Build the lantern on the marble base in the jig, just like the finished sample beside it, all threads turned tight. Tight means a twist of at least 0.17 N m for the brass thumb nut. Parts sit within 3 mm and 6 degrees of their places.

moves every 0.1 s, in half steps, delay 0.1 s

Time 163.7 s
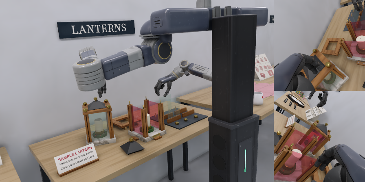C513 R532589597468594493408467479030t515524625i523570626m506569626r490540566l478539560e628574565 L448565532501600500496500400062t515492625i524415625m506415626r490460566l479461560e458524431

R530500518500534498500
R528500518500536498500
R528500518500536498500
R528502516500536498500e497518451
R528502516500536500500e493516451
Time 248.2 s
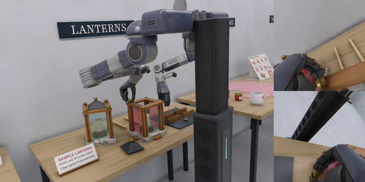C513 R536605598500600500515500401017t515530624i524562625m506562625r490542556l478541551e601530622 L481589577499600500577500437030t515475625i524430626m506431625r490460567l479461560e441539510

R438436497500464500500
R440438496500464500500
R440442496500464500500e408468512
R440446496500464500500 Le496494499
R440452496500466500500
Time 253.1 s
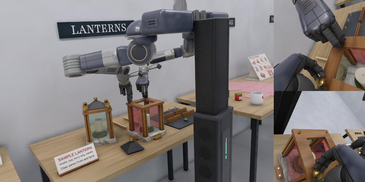C513 R506589597500600500473500404016t514530624i524561625m506561625r490543556l478542550e585525627 L480590577500600499488499401017t515468624i524436626m506437625r491460559l479460553e430520490

R496500499500560502500 L500498498502556500500t502484495i499509497m500507497r499499498l500499499
R496500499500560500500e544486490 L500498498500558500500t501488497i499508498m500505498l500499499e498530498
R496500499502566500500 L502498498500564498500r499499499e505584493
R496500499502572500500e531454494 L502498498500570498500i499507498r500498499l500499499
R496500501502566500500m500494498e514438500 L501498496500566498500t501486496e515552526
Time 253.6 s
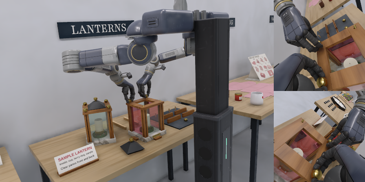C513 R506589597500600499422500437016t515529624i524561625m506560624r490543556l478542550e599522624 L480589577500600500436500423017t515469625i524436626m506437625r490459557l478459551e430521490

R498500502502556500500e495430505 L503498496500558500500
R498500502502550500500e483438506 L503498496500550500500
R498500500502550500500 L501498496500548500500t501485496i499508498m500506498
R498500500502554500500 L501498496502554500500t501483494i499509497
R498500500500562500500 L503498496502562502500t502482494m499507497
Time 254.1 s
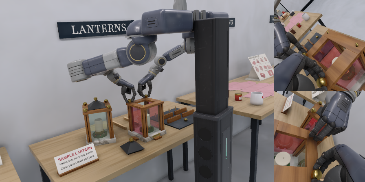C513 R506589597500600499401500487016t514529624i523560625m506560625r490543556l478542550e600508624 L480589577501600500406501467017t515469625i524436626m506437625r490457556l478458551e433530498

R498500502502570500500t504519495 L502498498500566502500t502485495i499508497m499506497e525490566
R497500504504580501500 L500498498500576502500t502483494i499509497m500507497
R497500504502592498500e445610492 L501498496500586500500t502482494e543480585
R497500504502598498500 L501498496500592500500e549468585
R499500504504596499500 L500498498500590502500
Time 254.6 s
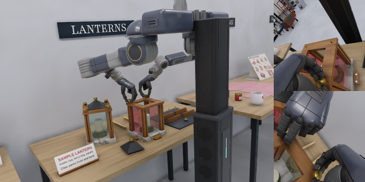C513 R506589597499600498416500554016t514528625i523560625m506560625r490543556l478542550e598535621 L480589578501600501406501534017t515469624i524437625m506438625r490457556l478458551e441528516

R500498502504578499500e407564487 L501498496500574502500
R500500502502558498500 L501496496500554502500
R500500502502534498500 L499496496500530502500
L499498496500512502500
hold
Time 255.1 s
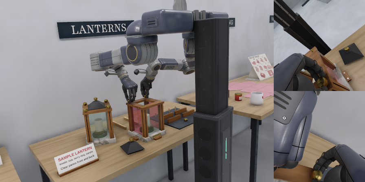C513 R506589598498600499464501593016t513528625i523559625m506559625r490543556l478542550e579551618 L481589578501600500441501581016t516469624i524437625m506438625r490457556l478458551e451524530

hold
R501498496500500500500
hold
Rt505520494m500495498
hold
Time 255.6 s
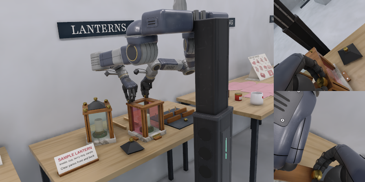C513 R506589598498600498465501594016t514529625i523560625m506560625r490543556l478542550e579552617 L481590578501600499442501582016t516469624i524437625m507438625r490457556l478458551e451524530

R501498496500500500500
hold
hold
hold
R498500500505498497500t504514496i499493498m500495498 L499498496502498500500t500486496i498507498m500504498
R497500504505496495500t501505499i500498499m500498499 L499498496502496500500t500495499i499502500m500501500
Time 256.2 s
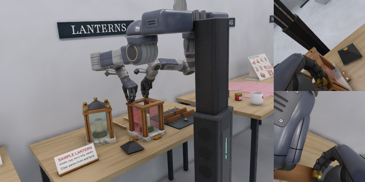C513 R506589597497600498465501594017t514529625i523560625m506561625r490543556l478542550e580552617 L481590578501600500442501582016t516469624i524437625m507438625r490457556l478458551e451524530

R497500504505490495500t500499500i500501500m500501500 L499498496500490500500t500501500i500499500m500499500
R498500502504478499500t500499500i500503500m500503500 L499498496500478500500t500502500i501498500m500498500
R498500500502450498500t500498499i500504500m500504500e554460516 L498498498500452500500t501503500i501497500m500497500
R500500498502424498500t500498499i500505500m500505500 L500498498500426500500t501503500i500497500m500497500
R503498496502408498500t501499499i500505500m500505500r500498504l500499503e597418513 L501498496500412500500e449516430
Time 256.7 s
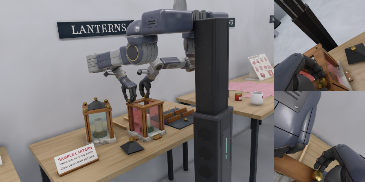C513 R505589598499600500440500580025t514524625i524564625m506564625r490543556l478542550e585547619 L480589578500600500422500562024t516472625i525434626m507434625r490457556l478458551e448525526

R503498496500402500500t501500500 L501500494500406500500
R503500494500402500500t501501500r500498507l501498506e559384512 L499498496500406500500r500500503l500501503e453512413
R503500494500406500500t501502500r500500504l501499503 L501498496502412500500r500501504
R502498498500422500500r500500504 L501498496500426498500t499500500m500499500r500502507l501502506e473502434
R500496502502440502500l500500502 L501500496500442498500l500501503
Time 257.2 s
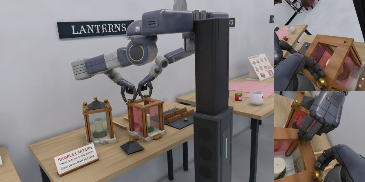C513 R506590597501600499400501505028t515525624i524568625m506568625r490541563l479539556e602519623 L480589577500600500402500482026t516474625i524433625m507433625r490458559l478459553e435529504

R499498504502450502500r500500502e471430506 L498500498500452500500i499500500r500499503l500500503
R500500502502454500500e492492503 L500498498500456500500r500500502l500500502
R500500500500450500500r500499501l500500502 L502498498500450500500r500500502e487482464
R503498496498440500500r500499501 L503498496500442500500e488462472
R503496494500434500500l501500501 L501498496500436500500r500501501l501500501e489444480
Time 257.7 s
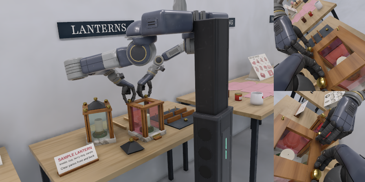C513 R506589598500600500410500457028t515525624i524568625m506568625r490541565l478539559e599508625 L480589577500600500422500437027t515474625i523432625m507432625r490459565l478460558e431526493

R503498494500436502500 L501500496500438500500r500501501
R501500496500440502500 L500500498502444500500e499430510
R500500498500446500500 L502500498500448500500l500501501
R502500498502448500500 L505498497500448498500
R502498498502442500500e444506510 L505500497500442498500
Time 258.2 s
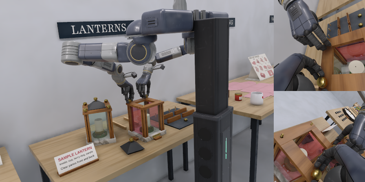C513 R506589597499600499447499415028t515525624i524568625m506568625r490540566l479539559e593520626 L480590577500600500465500406027t515474625i523432625m507432625r490460566l479461559e430510492

R500498498502434498500 L502498498500436500500
R500498498500428500500e424500508 L500498500500430500500e507560521
R500500498500416500500 L498498500500418500500
R500500500502406500500e403492499 L500498500500406500500e527558564
R500500500502402500500 L502498500500402502500
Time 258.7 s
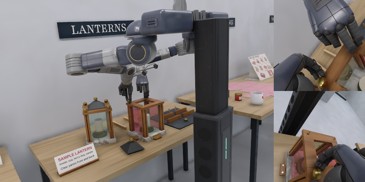C513 R506589597499600499515500401028t515525624i524568625m506568625r490540566l479539559e575521628 L480589577501600500532499405027t515474625i523432625m507432625r490460566l479461560e431522497

R500498500502404500500e409486487 L502500498500406502500e547544585
R500498498500422500500 L503500496500422502500
R500498498500446498500 L503500496500444502500e534520549
R503500496502472498500 L503500496498470500500
R503500496502492500500
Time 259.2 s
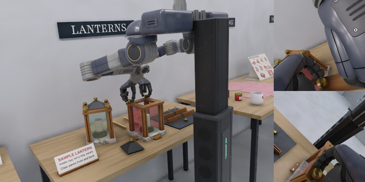C513 R506589598500600499576500435028t515525624i524568625m506568625r490540566l479539559e555519626 L481589577500600501586500449027t515474625i523432625m507432625r490460566l479461560e441532515

L500500498
R500498498
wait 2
Rt500504500i500496500m500496500 Lt500494500i500505500m500505500
R500500498500502500500 L500498498500502500500
Ri500496500m500496500 L500498498500504500500t500494500i500505500m500505500
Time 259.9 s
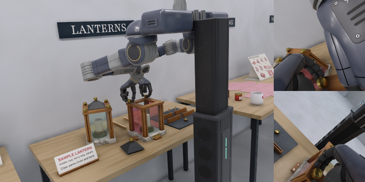C513 R506589598500600500577500436026t515526624i524567625m506567625r490540566l479539559e554518625 L481589577501600500587499450024t515473625i523434625m507433625r490460566l479461560e442533516

R500498498500504500500t500503500i500501500m500501500 Lt500498499i500501499m500501499
R500498498500506500500t500503500i500501500m500501500 L500500498502506500500t501491497i500504498m500503498r500500499l500500499
R500500498500516500500t500503500 L500500498502514500500t501485495i499507498m499506497r500500497l501500497
R502500498500548500500t500501500i500498500m500498500e535502509 L500498498500544500500t502482494i499508498m499508497
R502498498500580500500t500507498i499495499m500495498r500500499l500500499 L498498498500576500500r500500497l501499497e456462435
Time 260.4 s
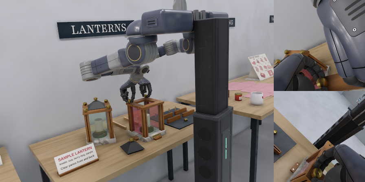C513 R506589598500600500572500430021t515531624i524566625m506566625r490540566l479539559e555519626 L481589577500600500583500444018t515469624i524437625m506436625r490460565l479461558e441532514

R502498498500594500500t501513496i499492498m500492497r500500497l500500497 L498498498500590500500t501483495r500500497
R503498496500596502500t502515495i499492497 L498498498500594500500r500500497l500500498e461450420
R503498496500596500500t503513496i499492498r500500497l501500497e595510501 L499498496502594500500t499483495r500500497l500500498
R502498498500594500500t503511497i499494499m499496499r500500497 L501498496502590500500r500500497l500500498
R503496496500576500500l501501498e574498492 L500498498500574498500e495422481
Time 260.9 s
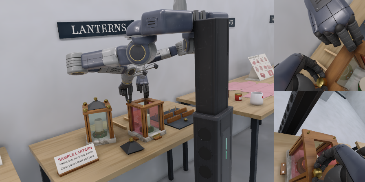C513 R506590598500600500495500400017t514532624i524564625m507563624r490540563l479539556e578521628 L481590577500600499517499401016t516468624i524437625m506437625r490460560l479461554e431520496

R501498496500558502500t502510497r500500497l500500498 L498498498500556498500i498508498r500499498l500499498e503420506
R501498496500550502500l500500498 L498498498502548498500
R501498496500548500500r500501497l500500498e537488493 L498498498502546500500
R501498496500548500500 L498498500500546500500r499499499l500499499e497522494
R501498496500548500500 L498498500500548500500e491574481
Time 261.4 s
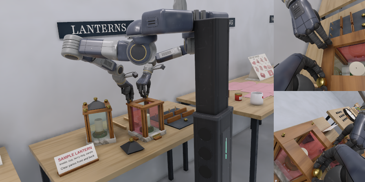C513 R506589598500600500440500420017t514531624i524564626m506563625r490540558l479540553e594520626 L480590577500600500461500408016t515468624i523437625m506436625r491459557l479459552e431503495

R501498496500550500500t503511497r499501499l500501499 L498498500502548500500e493600475
R500498498500548500500t504512497i499494498 L498498498502548500500i499508497r500498499e502594486
R498498498500546500500m500497499r500501499l500501499e500446500 L498498498500544500500
R500498498500544500500t503513496r500501499l500501499e482428502 L500498500500542500500
R500498498500542500500t503511497 L500498500500540500500
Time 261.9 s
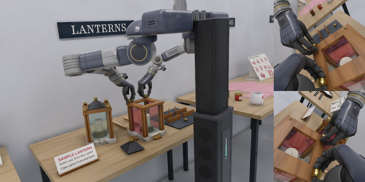C513 R506589598500600500411500455017t515531624i524564625m506563625r490542557l478541551e599510625 L480590577500600500426500433016t516468624i524437625m506437625r490457556l478458551e430523491

R501498496500540500500r500501499e482454500 L500496498500540500500
R501498494500542500500t502511497e504508499 L500496498500542500500
R501498494498546500500t502512496 L500498500500544500500t498485494
R499498496500550500500t503514496i498493498m500496499 L500498498500546502500
R499498496500552500500t504515495i498492497m500495498 L500496498500548502500
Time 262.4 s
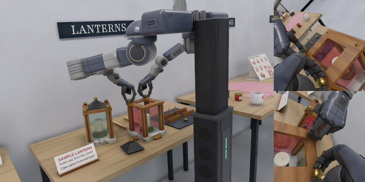C513 R507590597500600499400500493017t514532624i524564625m506563625r490543556l478542551e599504624 L480590577501600501406501467016t516468624i524437625m506437625r490457556l478458551e433528498

R499498496500562500500t505516495i498491497 L500496500500558500500e524496562
R496498497500582500500 L500498500500576500500
R496498497500596500500e436612497 L500498498500588502500
R496496497500600500500 L500496498500594502500e552476592
R496496497500588498500 L500496500498584502500
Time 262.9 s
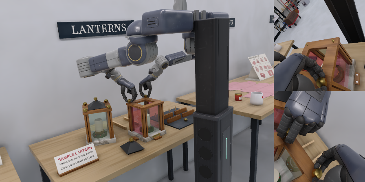C513 R507590597499600499418500557016t514532624i523564625m506563625r490543556l478542551e597533622 L480590577500600501404500529016t515468624i524437625m506437625r490457556l478458551e440527515

R498496498502568498500 L500496498498564502500e543482556
R498496498502544498500 L500496498500540500500
hold
L501496496500504502500
hold
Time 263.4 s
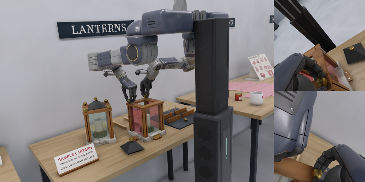C513 R506589597499600500457500591017t514531624i523563625m506563625r490543556l478542551e580547620 L480590578501600500430501571016t515468624i524437625m506436625r490457556l478458551e449523527

R500496498500502500500
hold
hold
R501498496500500500500
hold
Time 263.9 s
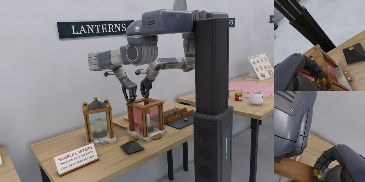C513 R506590597499600500458500591017t514531624i523563625m506563625r490543556l478542551e580547620 L480590578500600500430500572016t514468624i524437625m506436625r490457556l478458551e449523528

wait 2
R498498498500500498500t503510497i500495499m500498499 Lt500491498i499505499m501505499
R498496498500496498500t500502500i500499500m500499500 L500496498502498500500t500498500i500501500m500501500
R498496498500490498500t500499500i500501500m500501500 L500496498502490500500t500501500i500499500m500499500
R500498498500478498500t500498500i499503500m500503500 L500498498500480500500t500502500i500497500m499498500
R500500498500452498500t501498500i500503500m500503500e555458512 L501498496500456500500t500502499m500498499
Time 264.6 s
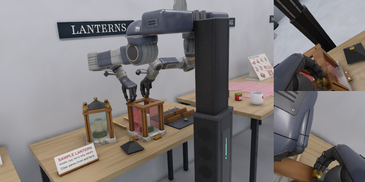C513 R506589597499600500455499589019t514529625i523564625m506563625r490543556l478542551e581546620 L480589578500600500428500569019t515469624i524436625m506435626r490457556l478458551e448523527

R502500498500426498500i500501500 L499498496500430500500
R504498499500410498500e594414507 L499500496500416500500t500501500i500499500e451510429
R504498499500406500500t500500499 L501500494500414500500
R504500499498410500500t500499500r500499502l500499501e548386507 L501498494500418500500t500501500i500500499r500501501l500501501e462506424
R502500498498418500500t500499500i500501500m500501500r500500503l500499503 L499498496500424500500t500502501i499500500r500501502l501502503
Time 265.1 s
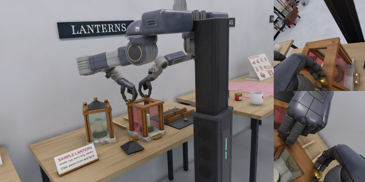C513 R506589597500600500408500540024t515527624i523566625m506566625r490543556l478542551e600528623 L480589578500600500401500513024t514471624i524433625m506433625r490457556l478458551e438526512

R500498500500430502500r500499504e474368511 L499498496500436498500r500502506l501502505e476498442
R500498500500448502500r500500503l500500503 L501500496502452498500r500501504
R498496502500460502500r500500503l500500503e464430501 L500498498502462500500t501501500m500499501
R498498502500462502500r500500503l500500502 L500498498500464500500r500500502l500500502
R500498500500462500500i501501500m501501500l500500502 L503498496500464500500
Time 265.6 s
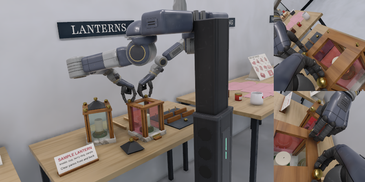C513 R506589597500600500402500481026t515526624i523567625m506567625r490542561l478541555e595498624 L480589577500600500409500458026t514474625i523433625m506433625r490459561l479461556e432525497

R502498498500452500500r500500502 L503500496500456500500r500500502l500500502e491476477
R503500496500436500500r500500502l500500502 L500500498500444502500r500500502l500500502e490442484
R501500496500428500500r500499503l501498503 L500500498500436502500r500500502
R499498496500434500500 L500498498500440500500r500500502e501420508
R500498498500442500500l501499501 L501498496500446498500e506434515
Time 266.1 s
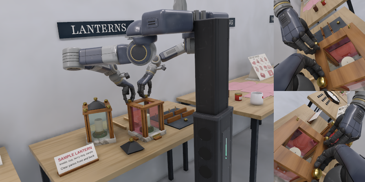C513 R506589597500600500424500435027t515526624i524568625m507568625r490541565l478540558e597514625 L480590577499600500438499421027t515474625i523433625m506432626r490459564l478461559e430514492

R500498498500446500500 L505498497500452498500r500501501e501476504
R500498498500446500500 L506500497500450498500e495536491
R500500498502436500500e469506508 L503500496500438500500e494584485
R498500498502424500500e422502509 L498498498500428500500
R498500498500414498500 L498498500502420500500
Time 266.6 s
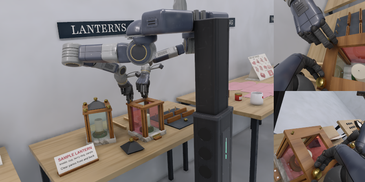C513 R506589598499600500470499405027t515526624i524568625m507568625r490541566l479539559e585520628 L481590577500600499485499401027t515474625i523433625m506432626r490460566l478461559e430514492

R498498498500408500500e401496501 L500498502502412502500
R500498498502404500500 L502496502500408502500
R502500498502404500500e407490487 L504498499500410500500e542546578
R502500498500418500500 L503500496500424502500e539528570
R500498498500438500500 L502500498498442502500e530506559
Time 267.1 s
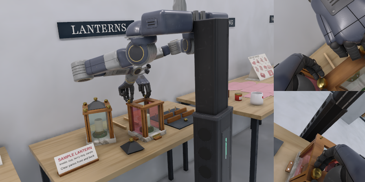C513 R506589597499600500554500416027t515526624i524568625m507568625r490541566l479539559e561518627 L481589577501600501561500421027t515474625i523433625m506432626r490460566l478461559e436531505

R501498496502464500500 L502500498498466502500
hold
L503500496500498500500
hold
L500500498
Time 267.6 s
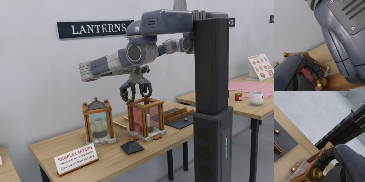C513 R506589597499600500577500436027t515526624i524568625m507568625r490541566l479539559e554517626 L481589577500600500581500442027t515474625i523433625m506432626r490460566l478461559e441533514

hold
R502500498
hold
hold
R503500496
Re500512500
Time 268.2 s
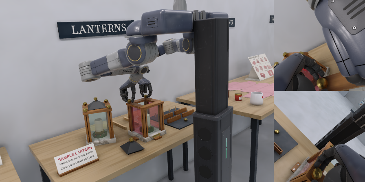C513 R506589597499600500576500435027t515526624i524568625m507568625r490541566l479539559e554517626 L481589577500600500581500441027t515474625i523433625m506432626r490460566l478461559e441533513

Re502526498 Le498496500
Re505536497
Rt500505500i500496500m500495500 Lt500495500i500505500m500506500
hold
R500498498500502500500t500505500i500495500m500495500 L500500498500502500500t500495500i500505500m500506500
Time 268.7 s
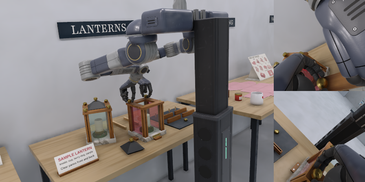C513 R506590597499600500576500435022t515528624i524566625m507566625r490541566l479539559e555522625 L481589577500600500581500441022t515472625i523435626m506435626r490460566l478461559e441532514

Rt500499500i500495500 Lt500499500i500501500m500501500
R500498498500504500500i500495500m499500500 L501498496500504500500t500493498i500503499m500503498r500500499
R500498498500508500500t501507498i499498499m499497498 L501498496500508500500t501486496i499506498m500506497r500500497l501500498
R500500498500532500500t502514496i498496498m500493497r500500497l500500498e518502504 L500498498500528500500t501482494i499509497m500508496
R500500498500568500500i498495498l501500497 L500498498500562500500r500500497l501499497
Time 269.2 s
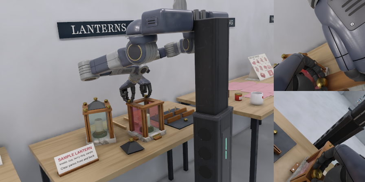C513 R506589597500600500572500430018t515530624i524563625m506564625r490541566l479539559e556522625 L481589577500600500577500436017t516469624i524437625m506438625r490460564l479461558e440532513

R502498498500590500500m500494498r500500497e577518511 L500498498500586500500i499509497m500508497r500500497e456462425
R502498498500598500500t501511497i499494498r500500497l501501497 L500498498502592500500r500500497l500500498
R502498498500596500500 L500496498502590500500r500500497l500500498e471446433
R502498498500590500500t501512497r500500497l500500498 L500498498500586498500
R502498498500582500500m500493498r500500497l500500498e547510492 L502498498500578498500r500499497l500499498e491420481
